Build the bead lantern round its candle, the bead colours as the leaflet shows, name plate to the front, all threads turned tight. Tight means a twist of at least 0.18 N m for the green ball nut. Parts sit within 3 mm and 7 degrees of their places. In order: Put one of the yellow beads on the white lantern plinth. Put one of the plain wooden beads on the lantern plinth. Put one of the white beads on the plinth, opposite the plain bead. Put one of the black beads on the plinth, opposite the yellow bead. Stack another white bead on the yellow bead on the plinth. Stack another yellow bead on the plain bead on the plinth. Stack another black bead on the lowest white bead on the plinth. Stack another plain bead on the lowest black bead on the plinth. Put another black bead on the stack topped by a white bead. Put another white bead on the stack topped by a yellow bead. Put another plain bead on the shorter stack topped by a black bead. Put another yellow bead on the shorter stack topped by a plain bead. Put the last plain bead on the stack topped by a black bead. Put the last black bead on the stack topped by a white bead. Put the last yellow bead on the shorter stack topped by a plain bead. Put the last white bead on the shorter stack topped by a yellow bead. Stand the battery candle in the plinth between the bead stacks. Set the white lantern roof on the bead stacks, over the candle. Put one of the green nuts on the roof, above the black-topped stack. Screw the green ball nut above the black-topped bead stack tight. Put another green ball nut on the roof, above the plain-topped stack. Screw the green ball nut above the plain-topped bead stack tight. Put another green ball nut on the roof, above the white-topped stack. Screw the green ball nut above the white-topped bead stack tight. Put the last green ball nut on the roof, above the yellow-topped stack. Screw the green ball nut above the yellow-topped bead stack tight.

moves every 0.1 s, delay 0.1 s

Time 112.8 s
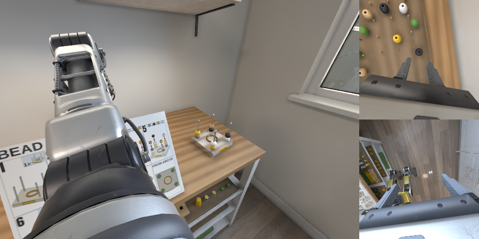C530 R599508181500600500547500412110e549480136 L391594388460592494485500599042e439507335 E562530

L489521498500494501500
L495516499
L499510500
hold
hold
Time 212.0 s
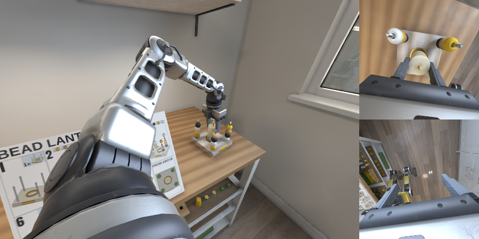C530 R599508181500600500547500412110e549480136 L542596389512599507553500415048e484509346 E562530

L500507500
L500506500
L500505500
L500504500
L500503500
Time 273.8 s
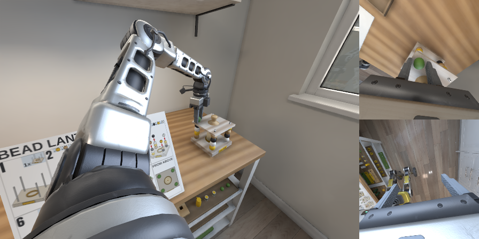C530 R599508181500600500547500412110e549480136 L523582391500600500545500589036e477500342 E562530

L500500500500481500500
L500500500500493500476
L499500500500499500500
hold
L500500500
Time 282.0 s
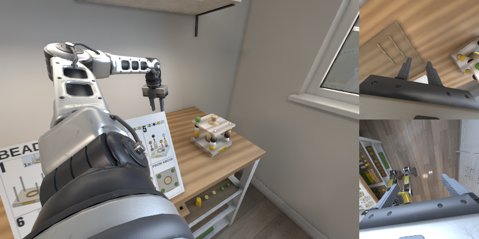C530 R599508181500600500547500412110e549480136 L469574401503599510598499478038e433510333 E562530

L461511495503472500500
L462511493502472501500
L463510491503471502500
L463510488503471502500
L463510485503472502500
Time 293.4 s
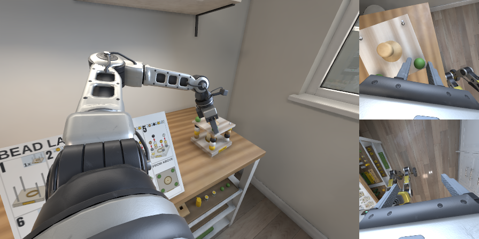C530 R599508181500600500547500412110e549480136 L538581369540592501503500400040e450516344 E562530

L500500501499493507500
L500500500499490511500
L500500500498488512500
L499499500497488512500
L499500500497488513500
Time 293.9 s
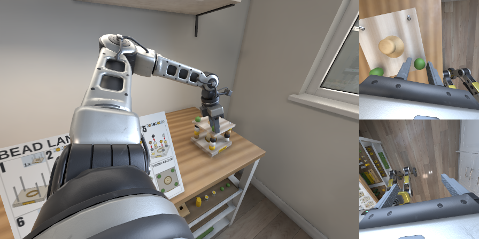C530 R599508181500600500547500412110e549480136 L538581369523597504520499402040e459507344 E562530

L499500500497488513500
L500500499497488512500
L500500499497490509500
L500499500497493506500
L499499500498497504500
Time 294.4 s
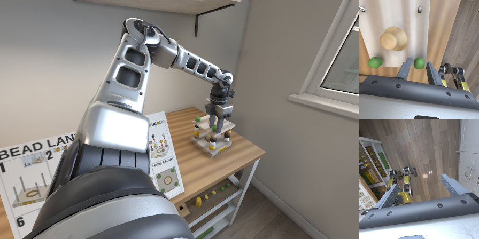C530 R599508181500600500547500412110e549480136 L538581369502600501540500408040e475500342 E562530

hold
L500500500500500500500
hold
L500500500500496500496
L500500500500477500500
L500500500500456500500
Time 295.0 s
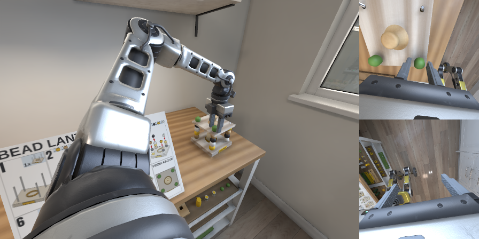C530 R599508181500600500547500412110e549480136 L538581369500600500548500412036e478499341 E562530

L500500501501448500500
L500500501501446500500e504494496
L500500500500446500500e499500500
L499501500500446500500e500500500
L500500500500445500500e500500500
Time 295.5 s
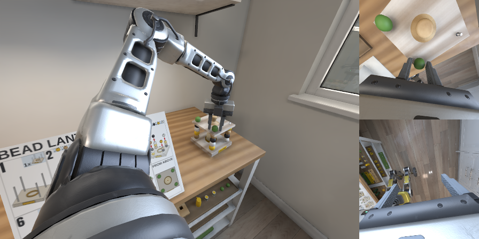C530 R599508181500600500547500412110e549480136 L538581369500600500600500493036e480496339 E562530

L501500499500445500500e499501501
L500500500500446500500e501500500
L499500500500448500500e500500500
L500500500500457500500
L500500500500469500500e501500500
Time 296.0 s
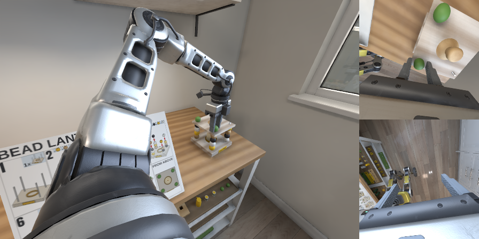C530 R599508181500600500547500412110e549480136 L538581369500600500559500581036e480495339 E562530

L500500500500484500500
L500500500500495500476
L500500500
hold
hold
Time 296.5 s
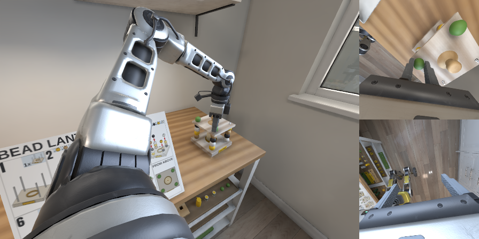C530 R599508181500600500547500412110e549480136 L538581369500600500540500592026e480496339 E562530

L500500500500504500500
L500500500500523500500
L500500500500543500500
L500500500500552500500
L500500500500554500500
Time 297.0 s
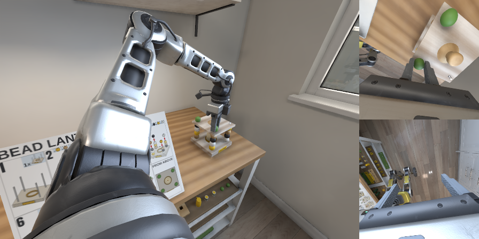C530 R599508181500600500547500412110e549480136 L538581369500600500569500573026e478498341 E562530

L500500500500554500500e492514508
L500500499500553500500
L499500499499553500500
L499500499499554500500
L499500500500554500500
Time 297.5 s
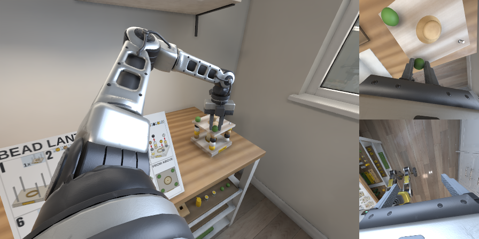C530 R599508181500600500547500412110e549480136 L538581369500600500598500479026e474504344 E562530

L500500500500553500500
L500500500500553500500
L499501500500554500500
L499501500500554500500e496510504
L499501501500553500500
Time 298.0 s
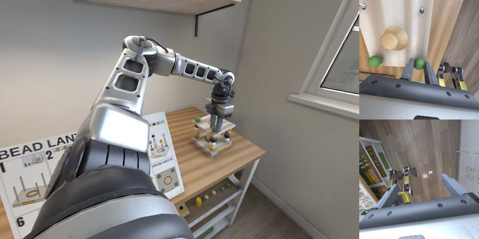C530 R599508181500600500547500412110e549480136 L538581369500600500522500402026e472509346 E562530

L499501501500553500500
L499501501500554500500
L500501501500554500500
L500501501500553500500
L500501502500553500500e499506502
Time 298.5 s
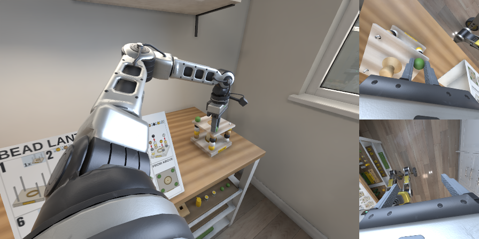C530 R599508181500600500547500412110e549480136 L538581369500600500436500423026e471511347 E562530

L500501502500554500500
L500501502500554500500
L501501502500552500500e500506502
L501501502500542500500
L501501502500530500500
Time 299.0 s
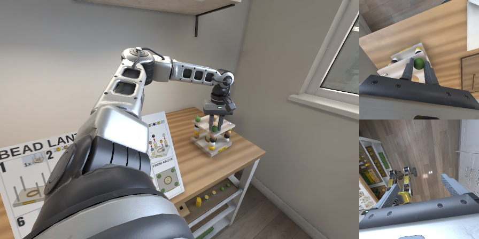C530 R599508181500600500547500412110e549480136 L538581369500600499402500522026e470515348 E562530

L501501502501516500500
hold
hold
L500500500500500500500
hold
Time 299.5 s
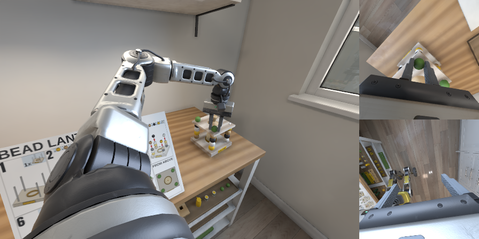C530 R599508181500600500547500412110e549480136 L538581369499600500409500542026e470515348 E562530

hold
hold
L500500501500500500510
hold
L500501500500498500500
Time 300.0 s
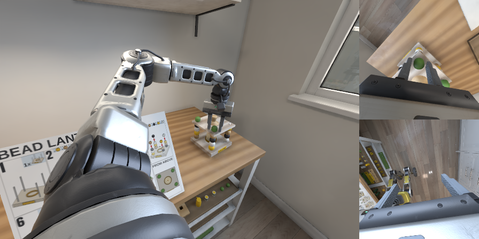C530 R599508181500600500547500412110e549480136 L538581369500600500409500542036e470515348 E562530

L501501500500479500500
L502500501501456500500
L501499501501444500500
L500500500500442500500e501497499
L500500500500441500500
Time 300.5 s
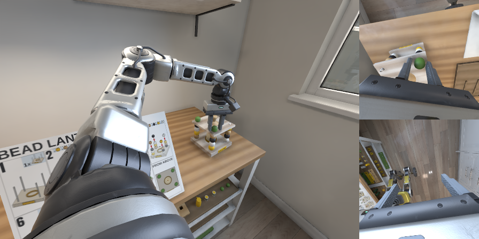C530 R599508181500600500547500412110e549480136 L538581369500600500406500466036e470513348 E562530

L500500500500441500500
L501500500500442500500
L500500500500442500500e501496499
L500500500501441500500
L500500500500441500500
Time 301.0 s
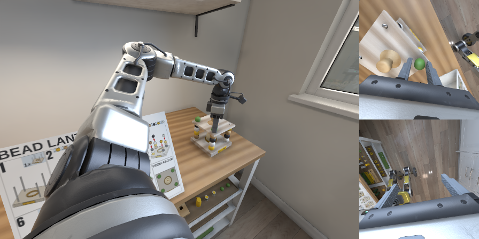C530 R599509181500600500547500412110e549480136 L538582369500600500490500401036e472510347 E562530

L500499500500442500500
L500500500500442500500
L500500500500441500500e503494497
L500500500500441500500
L500500500500442501500
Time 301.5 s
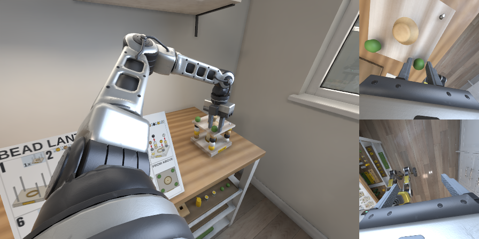C530 R599508181500600500547500412110e549480136 L538581369500600499579500439036e473506345 E562530

L500500500500442501500
L500500500501441500500e505491496
L500500500501441500500
L500500500500442500500
L500500500500443500500
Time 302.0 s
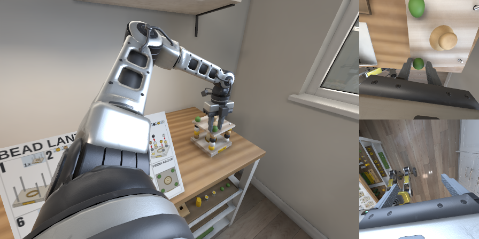C530 R599508181500600500547500412110e549480136 L538581369500600500590500544036e476501343 E562530

L500499500500451500500
L500499500500464500500
L500500500500480500500
L500500500500493500476
hold
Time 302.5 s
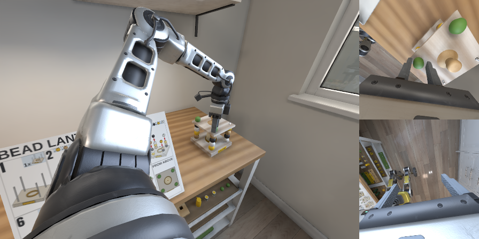C530 R599508181500600500547500412110e549480136 L538581369500600500541500591026e480496339 E562530

hold
hold
L500500500500502500500
L500500500500520500500
L500500500500544500500
L500500501500556500500
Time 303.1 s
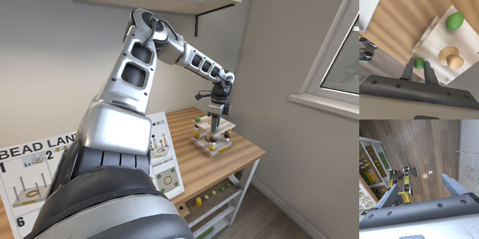C530 R599508181500600500547500412110e549480136 L538581369500600500569500572026e478497341 E562530

L500500501500558500500e490515509
L500500501500558500500
L500500501500558500500
L501500501500559500500
L501500501500559500500
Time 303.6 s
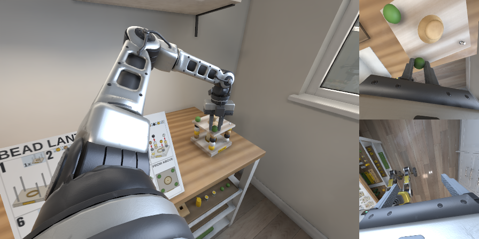C530 R599508181500600500547500412110e549480136 L538581369499600500595501470026e474504344 E562530

L501501501500558500500
L501501500500558499500
L501500501500559499500e495512505
L501500501500559500500
L501500500500559500500
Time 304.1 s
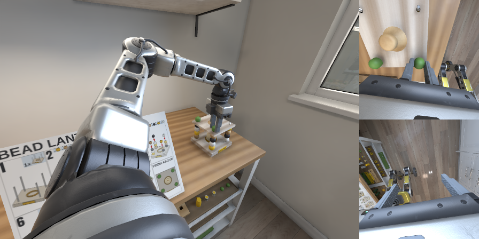C530 R599508181500600500547500412110e549480136 L538581369499600500525500403026e472508346 E562530

L501500500499559500500
L501500500499558500500
L501500500499558499500
L500500500499559499500e497509503
L500500500500559500500
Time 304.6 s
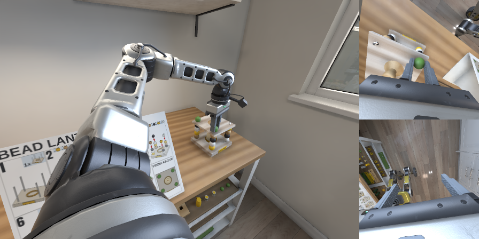C530 R599508181500600500547500412110e549480136 L538581369500600500417500444026e471512348 E562530

L500500500500559500500
L500500500500558500500
L500500500500548500500
L500500500500536500500
L500500500500521500500
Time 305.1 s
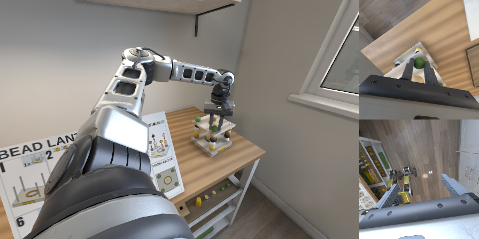C530 R599508181500600500547500412110e549480136 L538581369500600500405500530026e470514348 E562530

hold
hold
L500500500500500500510
hold
hold
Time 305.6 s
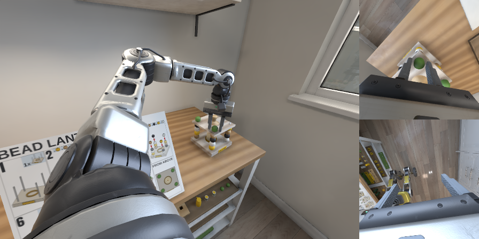C530 R599508181500600500547500412110e549480136 L538581369500600500409500542036e470514348 E562530

hold
L500500500500498500500e499503501
L500500500500480500500e499503501
L499501500500457500500
L500500500500444500500
L501499499500441500500
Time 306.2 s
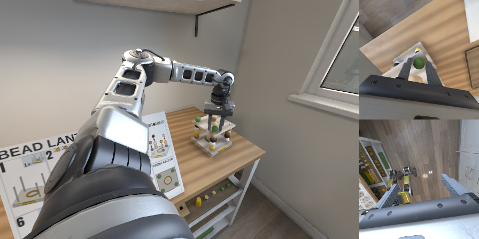C530 R599508181500600500547500412110e549480136 L538581369500600500401500510036e470515348 E562530

L500500500500441500500
L500500500500442500500e500497499
L500500500500442500500
L500500500500441500500
L500500500501441500500
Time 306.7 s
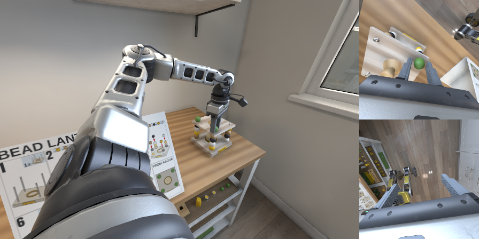C530 R599508181500600500547500412110e549480136 L538582369500600500448499415036e471512347 E562530

L500500500501442500500
L500500500500442500500e502495498
L500500500500441500500
L500500500500441500500
L500499500500442500500
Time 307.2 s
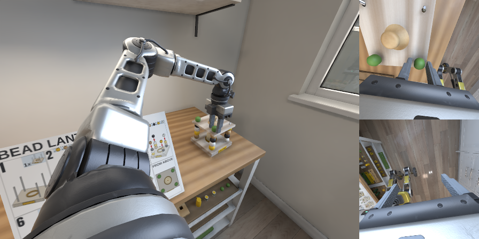C530 R599508181500600500547500412110e549480136 L538582369500600500554500416036e473508346 E562530

L500500500500442500500
L500500500500441500500e505492496
L500500500500441501500
L500500500500442500500
L500499500501442500500e506490495
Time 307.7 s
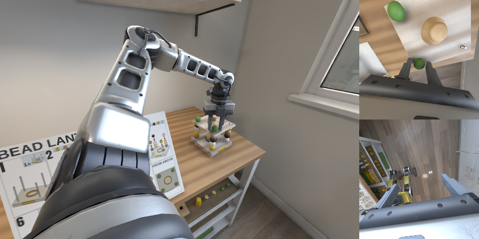C530 R599508181500600500547500412110e549480136 L538581369500600500597500523036e476501342 E562530

L500500500500442500500
L500500500500452500500
L500500500500464500500
L500500499500479500500
L500500500500493500476
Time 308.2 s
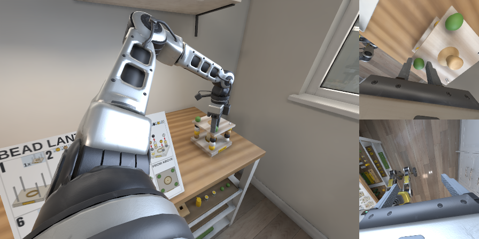C530 R599508181500600500547500412110e549480136 L538581369500600500544500590036e479496340 E562530

hold
hold
hold
L500500500500502500500
L500500500500520500500
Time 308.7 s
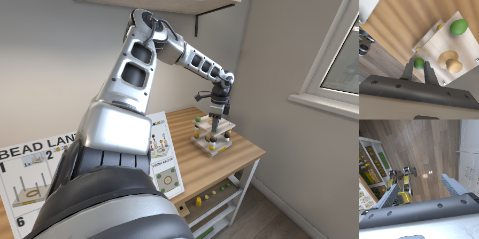C530 R599508181500600500547500412110e549480136 L538581369500600500542500591026e479496340 E562530

L500500500500544501500
L500500500500556500500
L500500500499558500500
L500500500499558500500
L500500500500558500500
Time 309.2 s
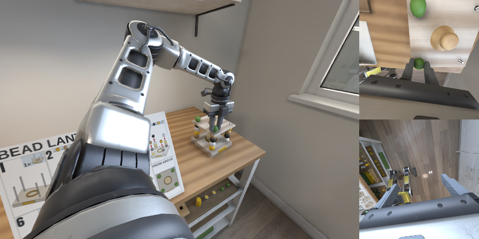C530 R599508181500600500547500412110e549480136 L538581369500600500599500514026e475502343 E562530

L500500500500559500500e493513506
L500500500500559500500
L500500500500559500500
L500500500500559500500
L500500500499558500500
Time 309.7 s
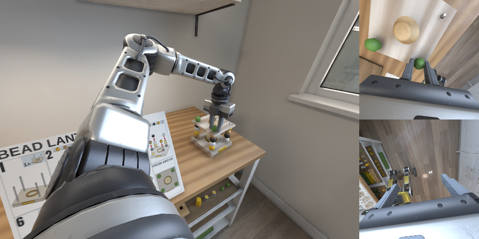C530 R599508181500600500547500412110e549480136 L538581369499600500564500423026e473506345 E562530

L500500500499558500500
L500500500500559500500
L500500500500559499500e495510504
L500500500499558499500
L500500500499558500500
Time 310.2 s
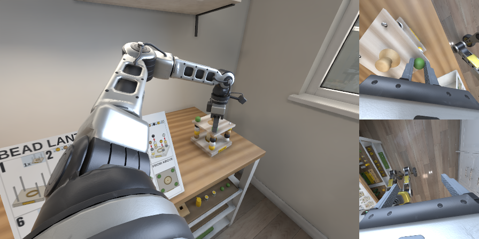C530 R599508181500600500547500412110e549480136 L538581369500600500459500409026e471511347 E562530

L500500500500559500500
L500500500500559500500
L500500501500559500500e498507502
L500500501500558500500
L500500501500548500500
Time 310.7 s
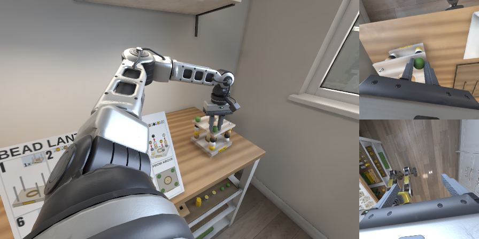C530 R599508181500600500547500412110e549480136 L538581369500600500400500497026e470514348 E562530

L500500501500536500500
L500500501500521500500
hold
hold
L500500501500500500510
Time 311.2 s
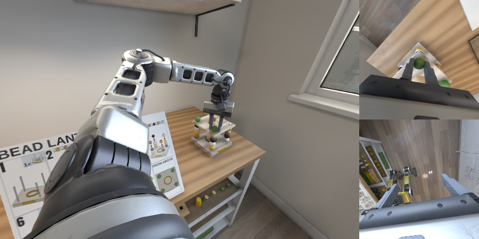C530 R599508181500600500547500412110e549480136 L538581369500600500409500542026e470515348 E562530

hold
L500500500
hold
L500500500500498500500
L500500500500479500500
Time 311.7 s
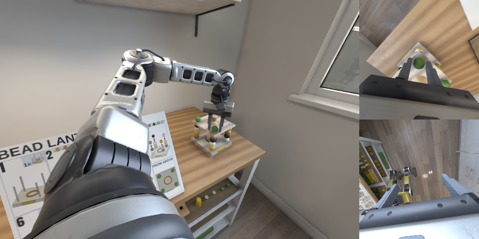C530 R599508181500600500547500412110e549480136 L538581369500600500409500542036e470515348 E562530

L500500500500456500500e501499500
L500500500500445500500
L500501500500442500500
L500500500500441500500
L500499500500441500500e502496499
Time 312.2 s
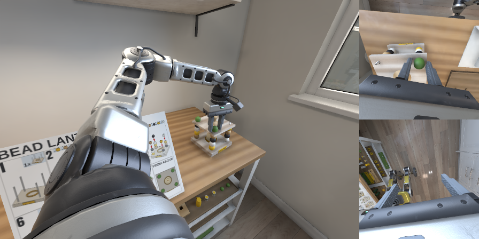C530 R599508181500600500547500412110e549480136 L538582369500600500410500456036e470513348 E562530

L500500500500441501500
L500500500500442501500
L500500500501442500500
L500500500501441500500e501495498
L500500499500441500500
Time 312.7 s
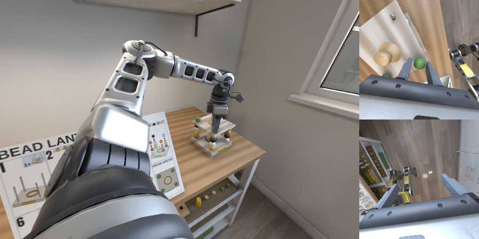C530 R599508181500600500547500412110e549480136 L538582369500600500501500400036e472510347 E562530

L500500500500441500500
L500500500500442500500
L500499500500442500500e503493497
L500500500500441500500
L500500500501441500500
